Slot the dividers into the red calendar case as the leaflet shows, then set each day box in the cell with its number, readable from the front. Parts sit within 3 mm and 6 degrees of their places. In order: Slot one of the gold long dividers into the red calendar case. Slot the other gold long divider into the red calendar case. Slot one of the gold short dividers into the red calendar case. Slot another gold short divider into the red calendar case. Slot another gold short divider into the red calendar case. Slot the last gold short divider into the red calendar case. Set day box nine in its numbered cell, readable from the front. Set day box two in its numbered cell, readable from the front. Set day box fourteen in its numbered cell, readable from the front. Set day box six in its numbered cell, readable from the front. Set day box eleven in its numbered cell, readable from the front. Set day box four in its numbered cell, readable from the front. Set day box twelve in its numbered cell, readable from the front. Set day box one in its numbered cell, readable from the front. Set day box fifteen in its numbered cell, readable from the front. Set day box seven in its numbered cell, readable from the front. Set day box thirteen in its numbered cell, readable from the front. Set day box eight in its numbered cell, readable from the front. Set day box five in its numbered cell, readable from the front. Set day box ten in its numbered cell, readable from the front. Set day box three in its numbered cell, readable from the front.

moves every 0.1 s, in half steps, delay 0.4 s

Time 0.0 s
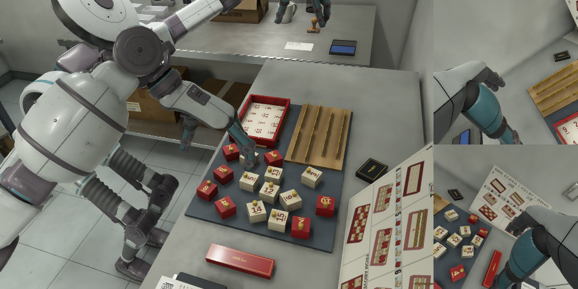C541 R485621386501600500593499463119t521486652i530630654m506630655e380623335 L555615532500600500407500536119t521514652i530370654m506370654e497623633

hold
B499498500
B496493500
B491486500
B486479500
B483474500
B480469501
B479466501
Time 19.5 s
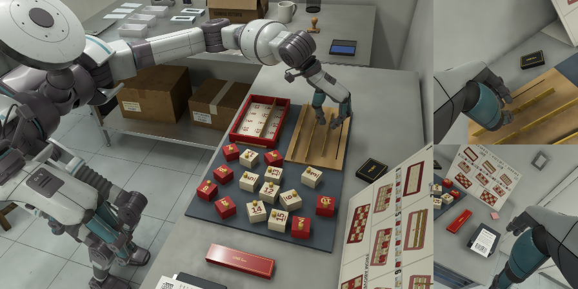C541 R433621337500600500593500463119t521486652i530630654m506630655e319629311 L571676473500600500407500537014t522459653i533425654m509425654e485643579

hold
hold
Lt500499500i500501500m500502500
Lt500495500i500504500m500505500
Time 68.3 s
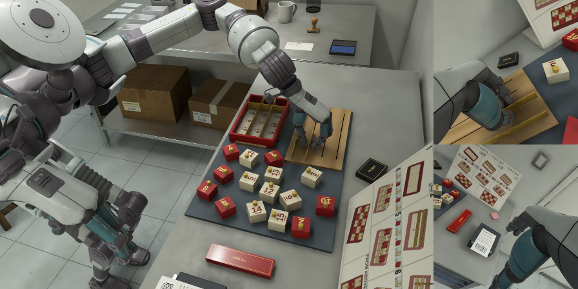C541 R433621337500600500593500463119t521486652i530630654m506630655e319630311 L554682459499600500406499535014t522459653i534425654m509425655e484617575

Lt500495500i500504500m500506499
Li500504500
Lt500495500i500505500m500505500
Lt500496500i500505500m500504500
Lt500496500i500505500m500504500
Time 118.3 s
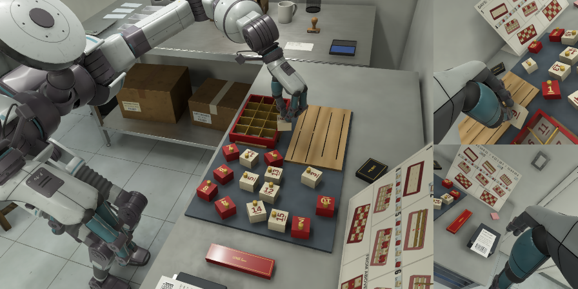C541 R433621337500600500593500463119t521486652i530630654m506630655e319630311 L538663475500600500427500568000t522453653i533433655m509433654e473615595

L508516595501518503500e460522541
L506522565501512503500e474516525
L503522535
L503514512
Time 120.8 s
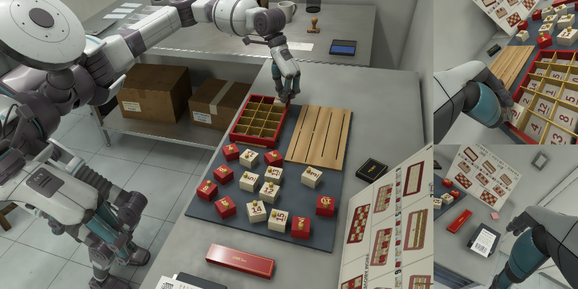C541 R433621337500600500593500463119t521486652i530630654m506630655e319630311 L541674514497600499445499584000t522453653i533433655m509433654e453629619

L500508500
L500506500
hold
hold
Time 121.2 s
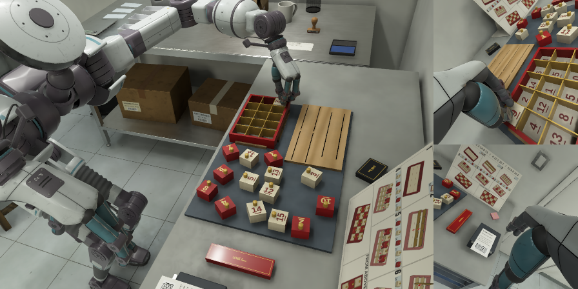C541 R433621337500600500593500463119t521486652i530630654m506630655e319630311 L541677514497600499445499584000t522453653i533433655m509433654e453630619

Lt501494498
Lt500497499i500500499m500499499
Lt500502500i500495500m500495500
Lt500505501i501492501m500492501
Lt500506500i500493500m500492501
Lt500506501i500494500m500494501
Lt500505500i500495500m501496501
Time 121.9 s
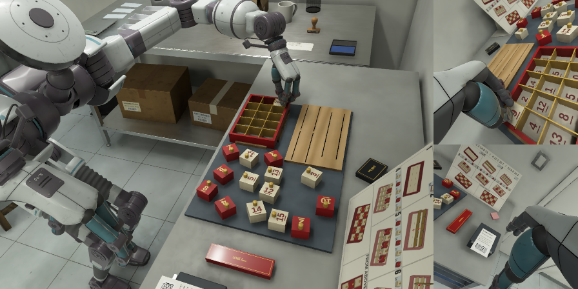C541 R433621337500600500593500463119t521486652i530630654m506630655e319630311 L541677514497600499445499584001t521454653i533432654m509432653e453630619

Li500498501m501497501
L500500500i500501500
L500494500t500499500i500500499m500499500
L501484498t500494499i500501499m500502499
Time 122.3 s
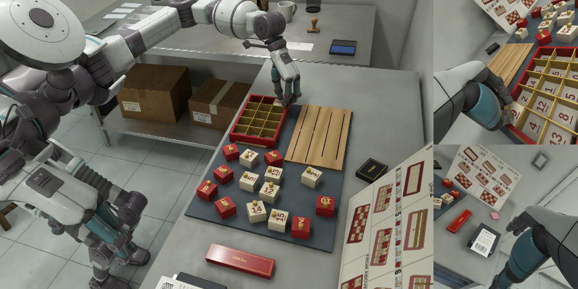C541 R432621337500600500593500463119t521486652i530630654m506630655e319630311 L541677514497600499445499584013t521459653i533424654m509425654e453630619

L501470489500502500500t501491498i500502499m499504498
L497462474500506500500t501492498i500503500m499504499e514480485
L496472445500510500500t500503501i500500501m500499501e530476470
L494486420502514501500t499503501i500498501m500498501e542480458
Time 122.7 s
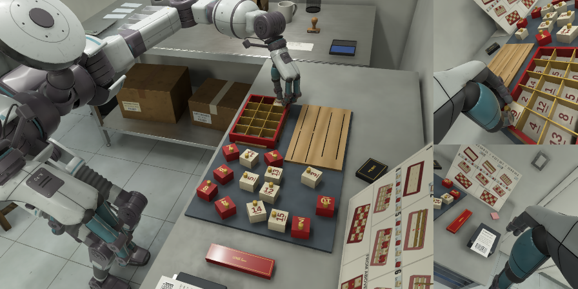C541 R433621337500600500593500463119t521486652i530630654m506630655e319630311 L541676514497600499445499584016t521461653i533424654m509423654e453630619

L496498398502516501500t499506502i500499501e554480444
L495500386501518498500e558480435
L493500381501520498500e559480428
L491500380498520499500e561486420
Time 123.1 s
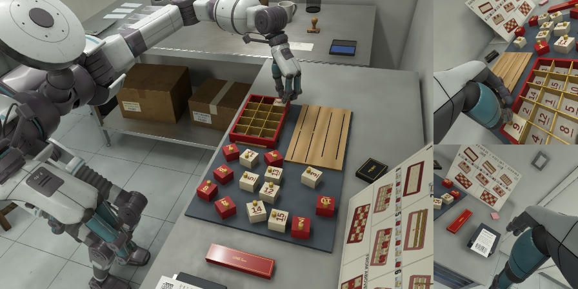C541 R432621337500600500593500463119t521486652i530630654m506630655e319630311 L541670506497600499450499587009t522456652i533425654m509426654e457627616

L491500380498520499500e557488419
L493502381498520499500e555490413
L493498381499520497500e552490410
Re500502500 L490502382501520498500e548490405
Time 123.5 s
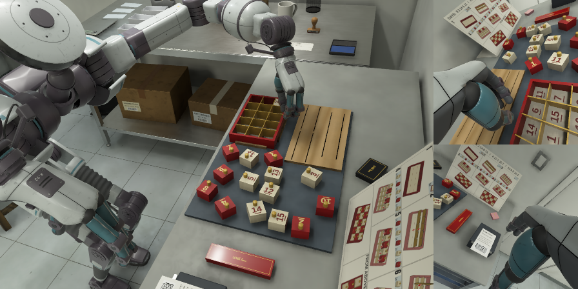C541 R433621337500600500593500463119t521486652i530630654m506630655e319630311 L539670482497600501462498593014t521459653i533425655m509425654e469623602

L491500380499520497500e544494404
L493502381498520499500e541502402
L493496381498520499500e537498396
L492500383499520497500e532500391
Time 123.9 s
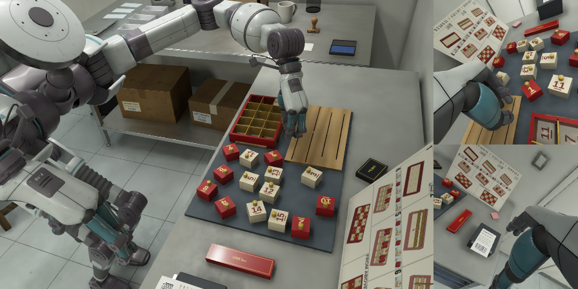C541 R433621337500600500593500463119t521486652i530630654m506630655e319629311 L538670457498600501476498597014t521459653i533425655m509425654e480620584

L491500380499520497500e528502387
L493500381498520499500e523504382
L493500381498520499500
L493502381499520497500
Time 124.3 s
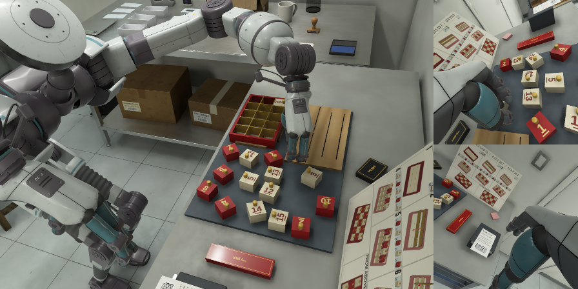C541 R433621337500600500593500463119t521486652i530630654m506630655e319630311 L536670432498600502491498600014t521459653i533425655m509425654e489619562

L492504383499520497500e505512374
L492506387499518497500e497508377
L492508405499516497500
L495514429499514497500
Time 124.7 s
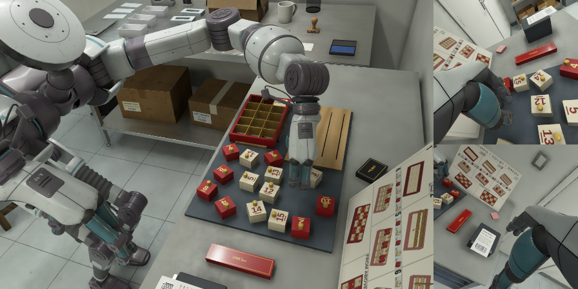C541 R433621337500600500593500463119t521486652i530630654m506630655e319630311 L534670407499600501506499600014t521459653i533425655m509425654e494620538

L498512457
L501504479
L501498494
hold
